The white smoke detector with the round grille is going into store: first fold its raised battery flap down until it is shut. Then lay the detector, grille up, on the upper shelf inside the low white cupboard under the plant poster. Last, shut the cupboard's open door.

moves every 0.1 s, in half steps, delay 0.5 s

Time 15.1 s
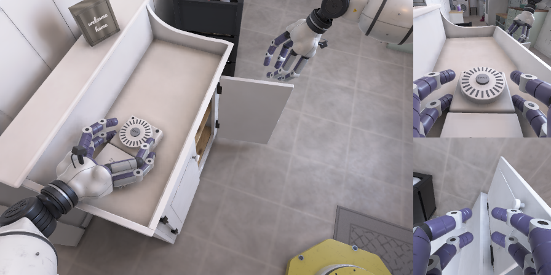C563 R574717444460591496509500400039t529468734i529532734m471532734r471467734e703630378 L440682341546539580587500450112t529570735i529432734m471424735r471577734e454580194

L500466500t500518502m500510500r500490500
L500448500m500512500r500488500
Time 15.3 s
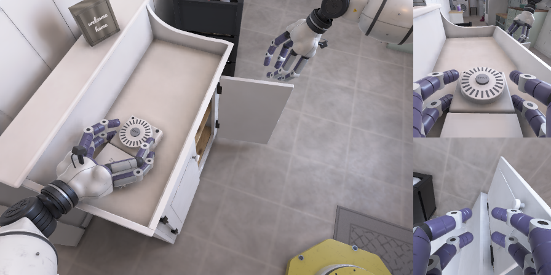C563 R574717444460591496509500400039t529468734i529532734m471532734r471467734e703630378 L441682341546539580587500450082t529560734i529452732m471425734r471575734e454580194

L502440499m500514500r500486500
L503440498m500515500r500485500
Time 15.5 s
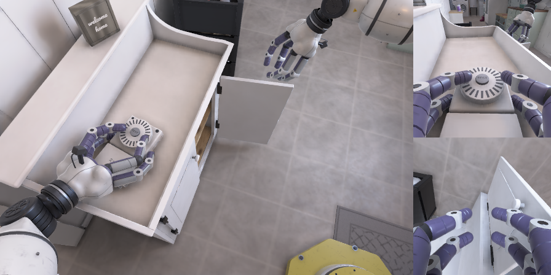C563 R574717444460591496509500400039t529468734i529532734m471532734r471467734e703630378 L441682341546539580587500450051t529548732i529471728m471426734r471574734e454580194

L509440495m500517500r500483500
L516444488m500518500r500482500
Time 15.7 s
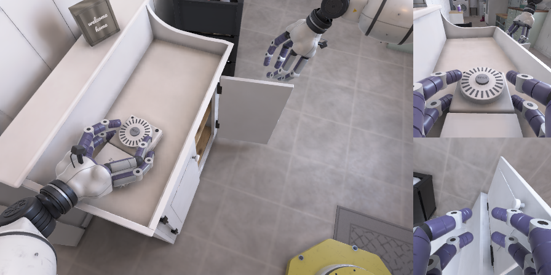C563 R574717444460591496509500400039t529468734i529532734m471532734r471467734e703630378 L440680341546539580587500450100t529565734i529439734m471425734r471575734e454580193

L520450483m500519499r500480500
L519462484m500521499r500479499
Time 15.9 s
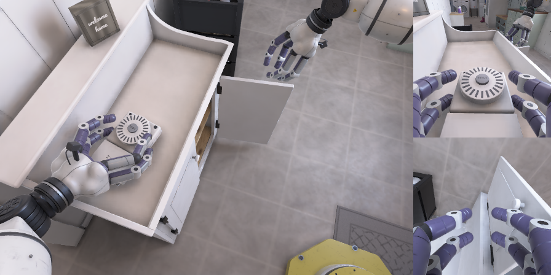C563 R574717444459591496509500400039t529468734i529532734m471532734r471467734e704630378 L440674341546539580587500451109t529567734i529433734m471425734r471575734e455576192

L514476489m500522499r500478499
Lm500524499r500477499
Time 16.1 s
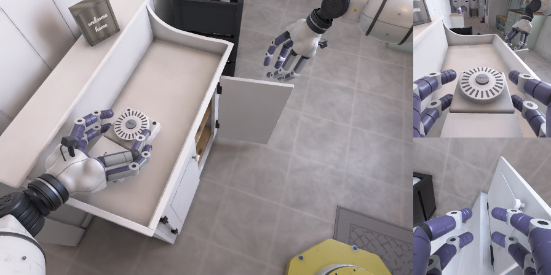C563 R574717444459591496509500400039t529468734i529532734m471532734r471467734e704630378 L441666340545539580587500451109t529568734i529433734m471425734r471575734e458570190

Lm500525499r500475499
L500500500m500526498r500474498
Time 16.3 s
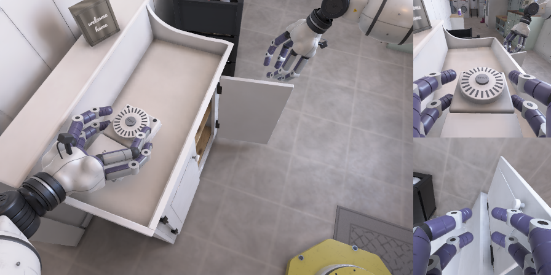C563 R574717444459591496509500400039t529468734i529532734m471532734r471467734e704630378 L443662339545539580587500451109t529568734i529433734m471425735r471575734e459568188

Lm500527498r500473498
Lm500529498r500471498
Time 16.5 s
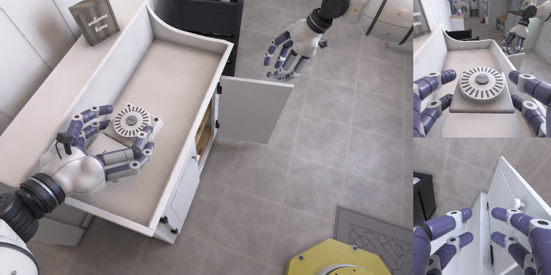C563 R574717444459591496509500400039t529468734i529532734m471532734r471467734e704630378 L445658337545539580587500451109t529568734i529433734m471425735r471575735e461564185

Lm500530498r500470498
L504498495m500531497r500469497
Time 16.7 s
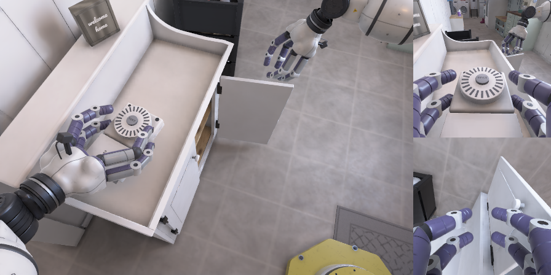C563 R574717444459591496509500400039t529468734i529532734m471532734r471467734e704630378 L445657337545539580587500451109t529568734i529433734m471425735r471575735e461564184

L518498483m500532497r500467497
L535498465m500534497r500466497
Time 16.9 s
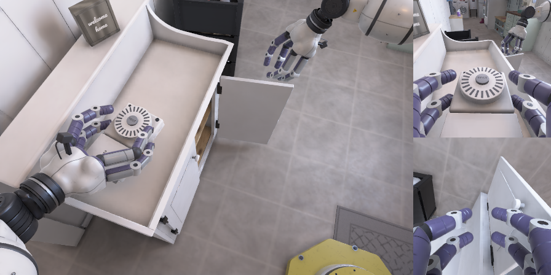C563 R574717444460591496509500400039t529468734i529532734m471532734r471467734e704630378 L445657337546539580587500450109t529568734i529433734m471425735r471575735e461564184

L552498443502500499500m500535496r500465497
L563496430m500536496r500464496
L572498422m500537496r500463496
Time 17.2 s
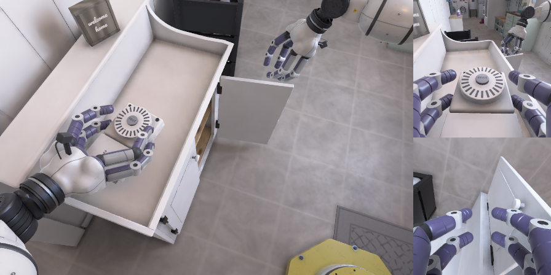C563 R574717444460591496509500400039t529468734i529532734m471532734r471467734e703630378 L445657337546539580587500450109t529568734i529433734m471425735r471575735e461564184

L576496420502502499500m500539496r500462496
R500500500 L574498421m500540495r500460495
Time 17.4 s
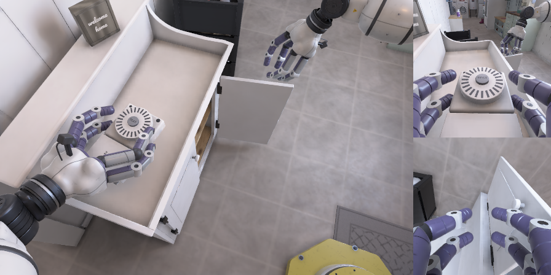C563 R574717444460591496509500400039t529468734i529532734m471532734r471467734e704630378 L447657336546539580587500450109t529568734i529433734m471425735r471575734e461563182

L575500418m500541495r500459495
L576496420500506496500m500542494r500458494
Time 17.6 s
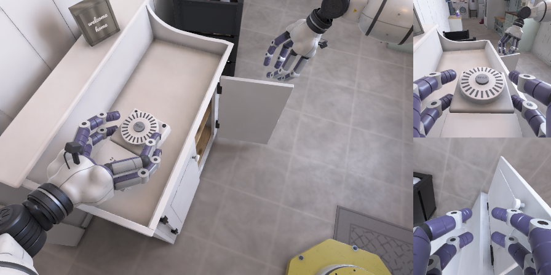C563 R574717444459591496509500400039t529468734i529532734m471532734r471467734e704630378 L454657328545538581587500451109t529568734i529433734m471425734r471574735e463561170

L574498421m500543494r500457494
L573504424m500544494r500456494
